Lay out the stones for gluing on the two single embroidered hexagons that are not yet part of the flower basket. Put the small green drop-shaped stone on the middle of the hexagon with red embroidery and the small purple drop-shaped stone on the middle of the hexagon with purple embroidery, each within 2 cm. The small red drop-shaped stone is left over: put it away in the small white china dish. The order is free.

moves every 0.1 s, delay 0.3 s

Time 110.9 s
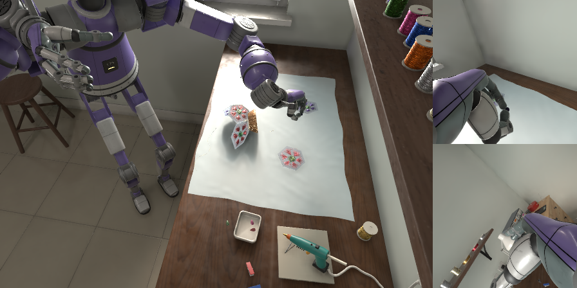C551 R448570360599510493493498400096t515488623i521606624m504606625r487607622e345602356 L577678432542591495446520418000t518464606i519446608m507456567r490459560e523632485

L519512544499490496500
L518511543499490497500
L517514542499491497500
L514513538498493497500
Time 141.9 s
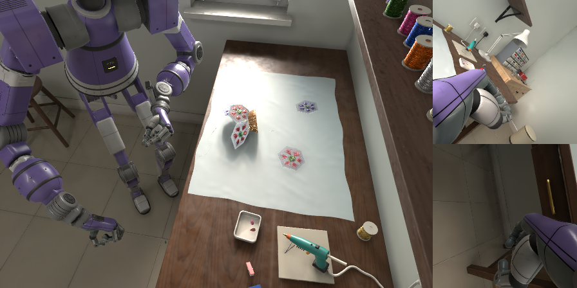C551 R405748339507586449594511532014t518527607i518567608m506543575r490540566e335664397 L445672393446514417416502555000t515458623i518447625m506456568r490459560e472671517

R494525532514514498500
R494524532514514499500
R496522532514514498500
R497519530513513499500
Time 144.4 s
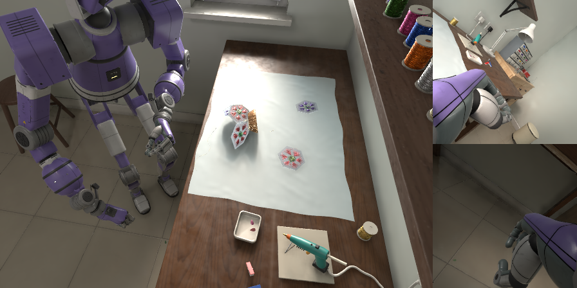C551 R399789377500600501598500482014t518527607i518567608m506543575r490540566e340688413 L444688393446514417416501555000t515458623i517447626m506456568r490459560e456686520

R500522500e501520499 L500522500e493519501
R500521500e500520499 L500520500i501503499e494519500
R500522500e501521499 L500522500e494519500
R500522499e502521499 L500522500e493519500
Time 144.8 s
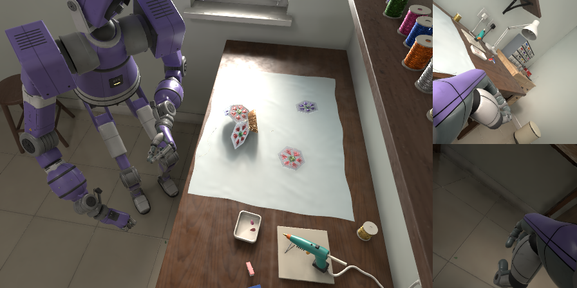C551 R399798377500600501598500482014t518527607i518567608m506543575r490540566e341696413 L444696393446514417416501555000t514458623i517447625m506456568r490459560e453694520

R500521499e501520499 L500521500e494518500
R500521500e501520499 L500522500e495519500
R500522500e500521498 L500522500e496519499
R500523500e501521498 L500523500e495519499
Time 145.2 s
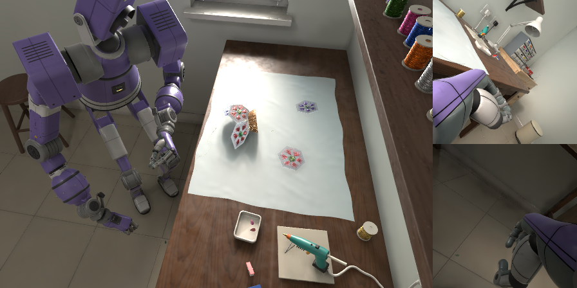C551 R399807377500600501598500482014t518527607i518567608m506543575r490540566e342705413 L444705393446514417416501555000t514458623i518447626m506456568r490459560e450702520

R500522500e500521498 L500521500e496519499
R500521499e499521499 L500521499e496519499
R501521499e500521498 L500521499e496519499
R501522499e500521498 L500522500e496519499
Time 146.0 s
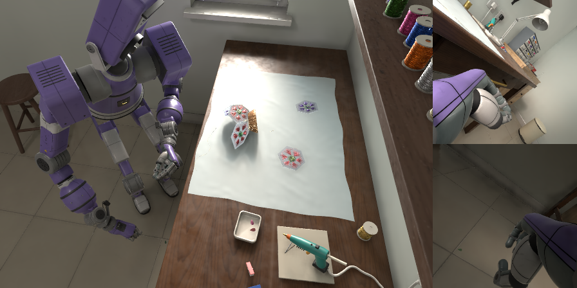C551 R399825376500600501598500482014t518527607i518567608m506543575r490540566e342722411 L444723393446514417416501555000t514458623i518447626m506456568r490459560e447717520

hold
L500500500
hold
hold
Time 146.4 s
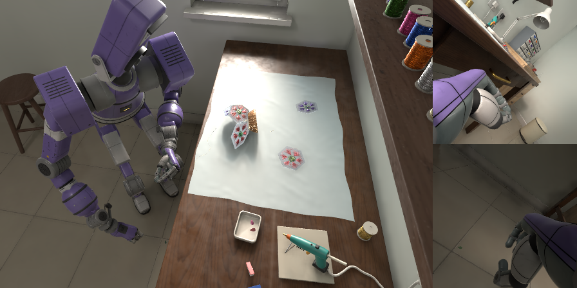C551 R400829376500600500598500482014t518527607i518567608m506543575r490540566e339726411 L445727393446514417416502555000t514458623i518447626m506456568r490459560e446721520

R500502500 L500502500
R500506501e500505499 L500506500e497504500
R499513501e499512499 L500513500501500501500e495510499
R499521501e499519498 L500521500e495517499
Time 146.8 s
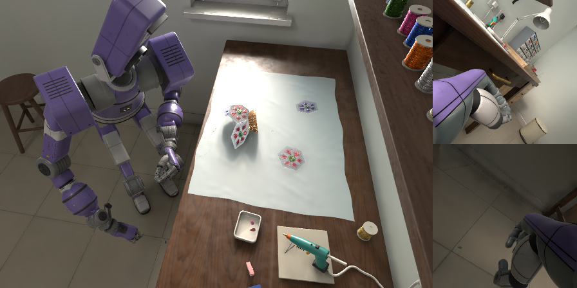C551 R400829376500600500598500482014t518527607i518567608m506543575r490540566e340726411 L445727393446514417416502555000t515458623i518447626m506456568r490459560e445721520

R499527501501500500500e502524499 L500526500e497520499
R500529501e504526499 L500529500e499521499
R500527500e502525499 L500527500e499521499
R500524499e500523499 L500524500e499520499
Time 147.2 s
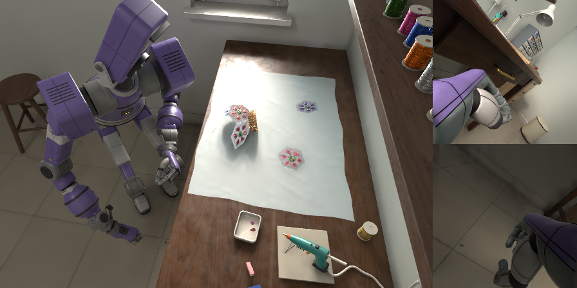C551 R399836376500600500598500482014t518527607i518567608m506543575r490540566e340732410 L445735393446514417416501555000t515458623i518447626m506456568r490459560e444727520

R500522500e499522499 L500522500e499520499
R500521500e498522500 L500522500e500519499
R500521499e499522500 L500521500e500519499
R500521499e499522501 L500521500e500519499
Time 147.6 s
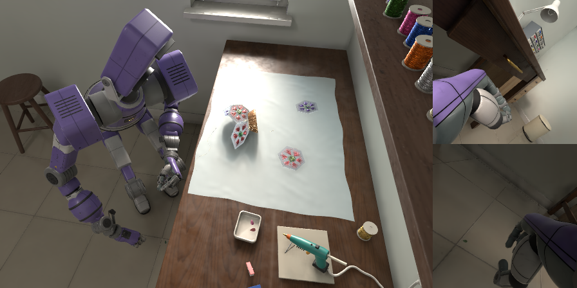C551 R399847377500600501598500482014t518527607i518567608m506543575r490540566e341742410 L445745393446514417416501555000t514458623i518447626m506456568r490459560e443735520

R501521500e500522501 L500521500e500519499
R501520499499500500500e500522502 L500520500e500518499
R500516499e498519503 L500515500e499516500
R500509499e498513503 L500508500499500499500e498511500
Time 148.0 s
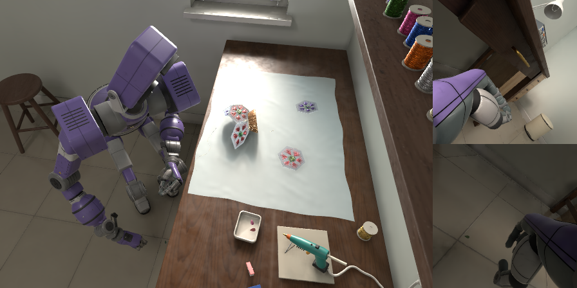C551 R400856376500600501598500482014t518527607i518567608m506543575r490540566e340752410 L445754393446514417416501555000t514458623i518447626m506456568r490459560e443743519

Re499506502 Le499505500
hold
hold
hold
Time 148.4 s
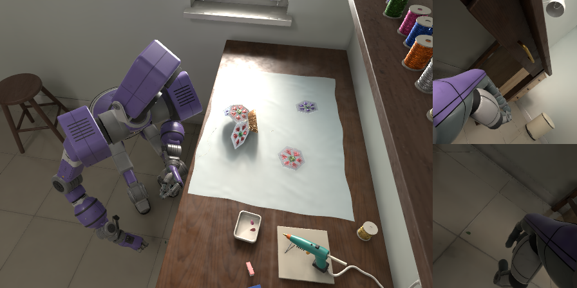C551 R400860376500600500598500482014t518527607i518567608m506543575r490540566e340757411 L445758393446514417416502555000t514458623i518447626m506456568r490459560e443747519

hold
R507500504500499500500t500501500i500499500 L502502491500501499500
R514500508 L505503480500503497500
R522501511500498500500 L509506469500504495500
R527503514500498500500 L511510462501504493500e512529462
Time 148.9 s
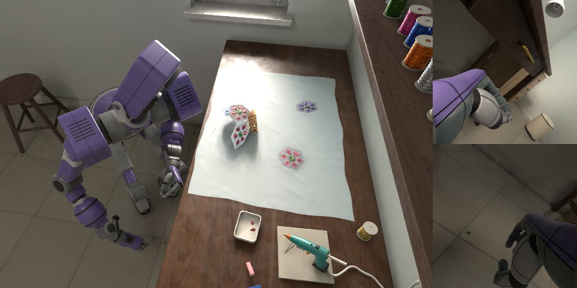C551 R400860376500600500598500482014t518527607i518567608m506543575r490540566e340757411 L445758392446514417416502555000t514458623i518447626m506456568r490459560e443749518

R532504516500497500500 L512516455502504492500e512529454
R535506518500496500500 L513521454505504492500e516526452
R535510518500496500500 L514528457507503493500e522522455
R534514518500496500500 L514534460509502494500e524517459
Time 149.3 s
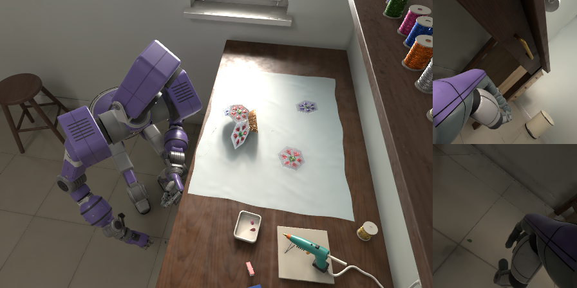C551 R409861381500600500599500485013t518528607i518567608m506543575r490540566e346761414 L448761379443519420420509559000t514458623i518447626m506456568r490459560e449760503

R529518514500496500500 L512537468510502495500e524512466
R524521512500496500500 L511537476510501496500e519507473
R516523509 L510535484510500497500
R509520505500499500500 L507529489508500498500i500502499
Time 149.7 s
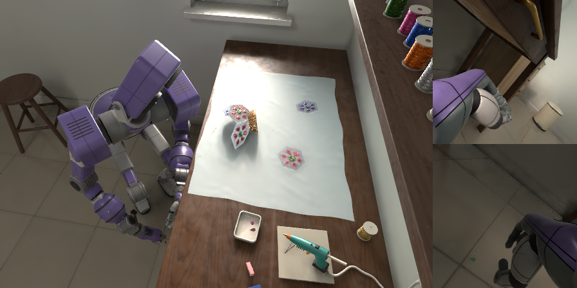C551 R423865388500600500600500491013t518528607i518567608m506543575r490540566e357765416 L453774362442531425423510564000t514458623i518447626m506456568r490459560e459768486

R505517502500499500500 L505522493506500498500
R501512500500499500500 L503515496504500499500
R500506500 L501508499
hold
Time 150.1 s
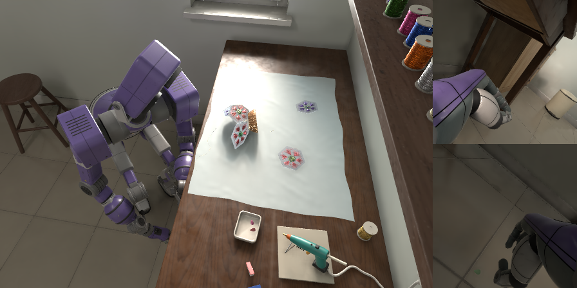C551 R430874391500600500600500494013t518528607i518567608m506543575r490540566e366768412 L457788355442542430424505565000t514458623i517447625m506456568r490459560e462769479

hold
hold
hold
Li500503499
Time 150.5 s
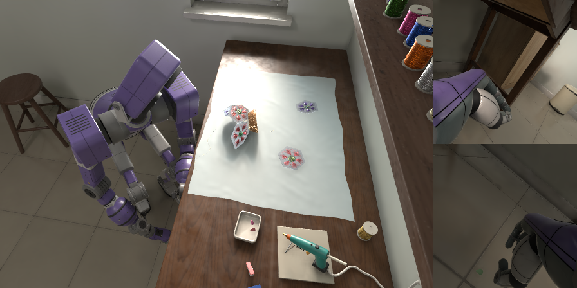C551 R430876391500600500600500495013t518528607i518567608m506543575r490540566e368768411 L457791355443545431424504565000t515458623i517447625m506456568r490459560e462769479

R499500500
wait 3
R500502500 L500502500
R500505501e500504498 L500505500e502505499
R500507500e499507498 L501507500e502507499
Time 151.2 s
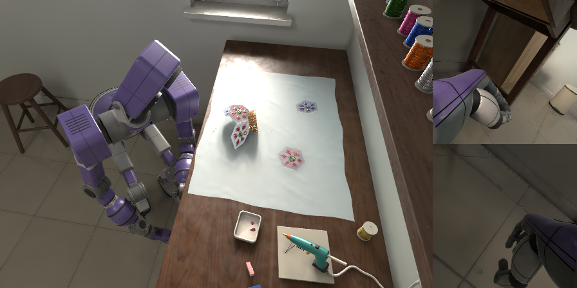C551 R429876391500600500600500495013t518528607i518567608m506543575r490540566e368768411 L457791355443545431424504565000t514458623i517447625m506456568r490459560e462769479

Re499506499 Le501506500
R500502500 L500501500
hold
R500500500
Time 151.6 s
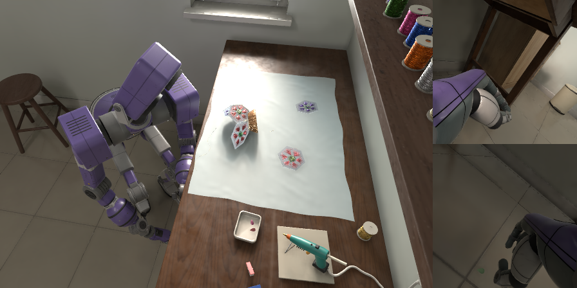C551 R429878391500600500600500495013t518528607i518567608m506543575r490540566e368770410 L457793355443545431424503565000t514458623i517447625m506456568r490459560e463771479

hold
L501500500
L506500500500499499500
L513501501501499498500
L522501502501498496500
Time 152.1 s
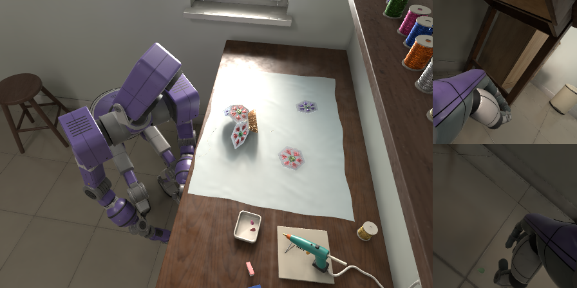C551 R429878391500600500600500495013t518528607i518567608m506543575r490540566e368770410 L457793355443545431424504565000t514458623i517447625m506456568r490459560e463771479

L529500503501497495500
L533498504500496494500
L534498504500496494500
L531497504500497495500
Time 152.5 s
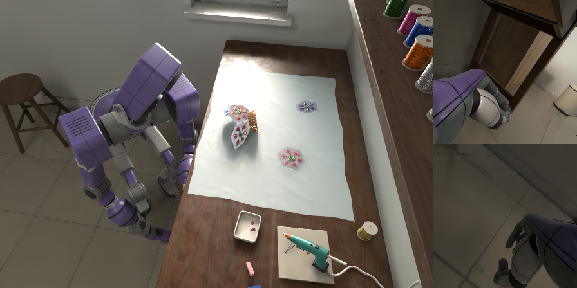C551 R429878391500600500600500495013t518528607i518567608m506543575r490540566e368770410 L466793355447548430423507563000t514458623i517447625m506456568r490459560e466771479

L526497503500497496500
L519498502500498497500
L512499502500499497500
L508499501
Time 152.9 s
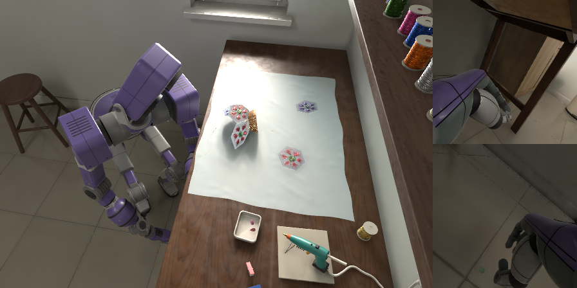C551 R429878391500600500600500495013t518528607i518567608m506543575r490540566e368770410 L477792357453551428421512560000t514458623i517447625m506456568r490459560e470770480

hold
hold
hold
hold
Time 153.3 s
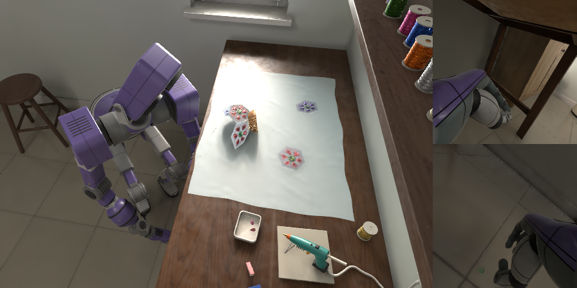C551 R429878391500600500600500495013t518528607i518567608m506543575r490540566e368770410 L482792357456553427420514559000t514458623i517447625m506456568r490459560e473770481

R500504500e501504501 L500505500e494505499
R500512500e502511501 L500512500501499500500e488512498
R500520501e505517501 L499520500e486518497
R500524499e509519499 L500524500500500500500e488519497
R501524499e511518497 L500523500e490517497
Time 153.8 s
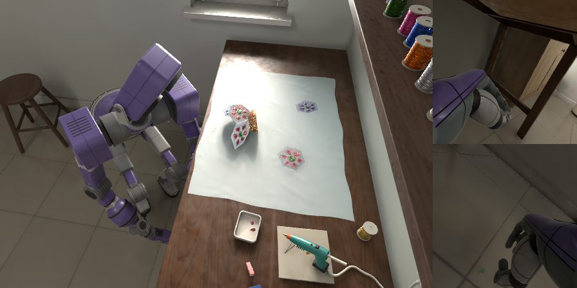C551 R429880392500600500600500495013t518528607i518567608m506543575r490540566e368772410 L482794357456553427420514559000t514458623i517447625m506456568r490459560e471772480

R500521499e508516495 L500520500e491515498
R500515501e502512494 L500515500e492513498
R499508500e499506494 L500508500e493506499
Re499501496 Li501504499
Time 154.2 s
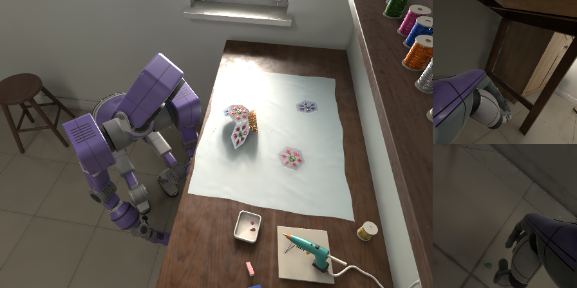C551 R430890391500600500600500495013t518528607i518567608m506543575r490540566e372779409 L482803357456553427420514559000t514458623i517447625m506456568r490459560e467779479

hold
hold
R500500500 Li500503499
Re498499494
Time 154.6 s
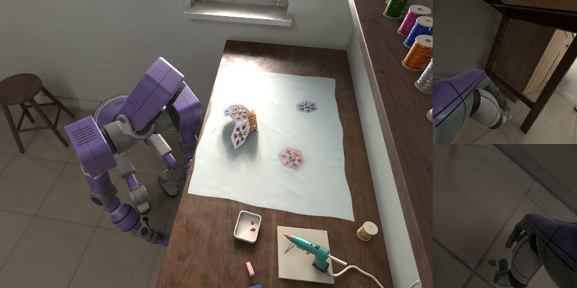C551 R429892391500600500600500495013t518528607i518567608m506543575r490540566e372781408 L482805357456553427420514558000t514458623i517447625m506456568r490459560e465781479

Re496498487
Re496498484
Re497498485
Re498498487
Re499499489
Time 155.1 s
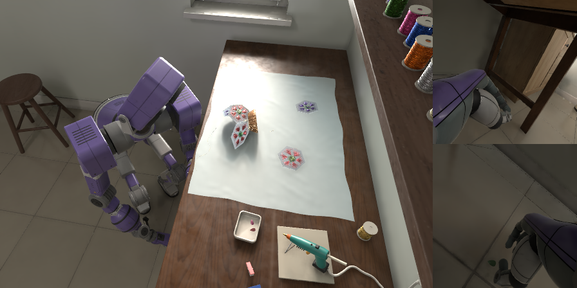C551 R429892391500600500600500495013t518528607i518567608m506543575r490540566e371780404 L482805357456553427420514558000t514458623i517447625m506456568r490459560e465781479

hold
Re500499492
hold
Re500499493
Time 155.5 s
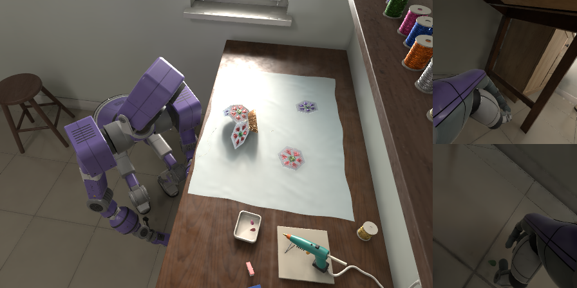C551 R429892391500600500600500495013t518528607i518567608m506543575r490540566e370780399 L482805357456553427420514558000t514458623i517447625m506456568r490459560e465781479

hold
Re501499494
hold
R498502500498498500500
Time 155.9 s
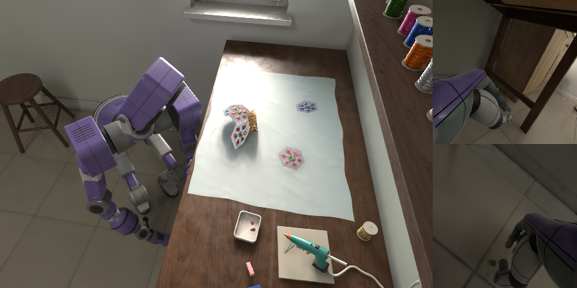C551 R429892391500600500600500495013t518528607i518567608m506543575r490540566e370779397 L482805357456553427420514558000t514458623i517447625m506456568r490459560e465781479

R497505501497496501500
R496507502495495501500
R497508501493494501500
R498509502493494501500
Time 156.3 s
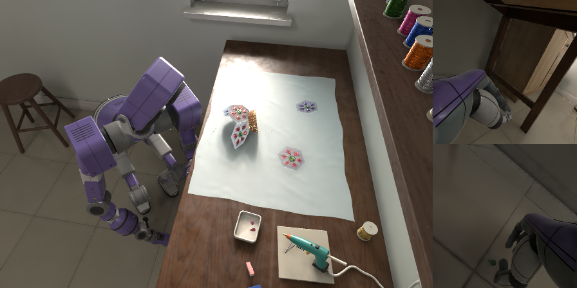C551 R429892391500600498600500497013t518528607i518567608m506543575r490540566e371780397 L482805357456553427420514558000t514458623i517447625m506456568r490459560e465781479

R499509501494495501500
R499509501497497501500
R500507501
R500505500
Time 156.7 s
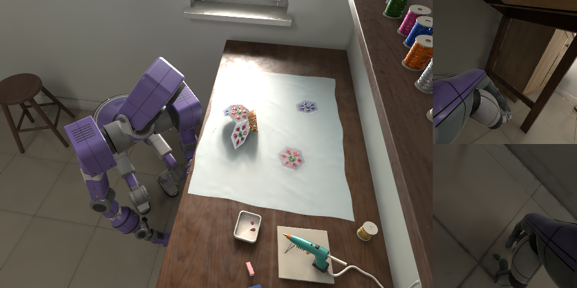C551 R428895392499600491600501504013t518528607i518567608m506543575r490540566e374781401 L482805357456553427420514558000t514458623i517447625m506456568r490459560e465781479

R500503500
hold
hold
R498500500
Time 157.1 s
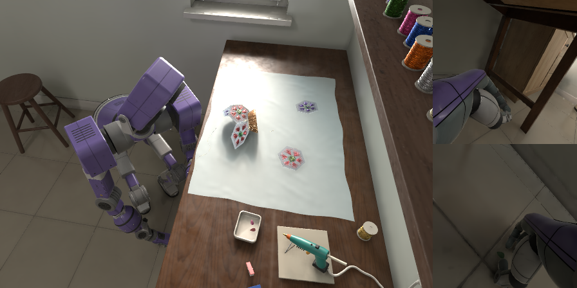C551 R428898392499599488600502506012t518528607i518566607m506543575r490540566e379781403 L482805357456553427420514558000t514458623i517447625m506456568r490459560e465781479

R498498500t500502500i500499502
R498496501501497500500t500505498i500496499m500500499r500500499
R498497502502495500500t501510496i502490496m500500497r500500497
R498498502503493499500t499500500i500500499m500501500r500500499
